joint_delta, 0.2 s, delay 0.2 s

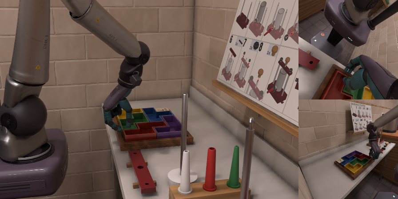R joints 30 17 57 118 2 67 -153, 330 135 69, 30 12 -95, -95 7 -29, 16, tips 15 31 124, 24 62 125, 6 63 125, -10 40 66, -21 39 59. Torso joints 605. Base. Camera 238 -846 457, 17 94 -29, 98 -18 0

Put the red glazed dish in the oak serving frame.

R556404527447571617452499t500500500i501500500m500500500r500499500l500500499 B500500500
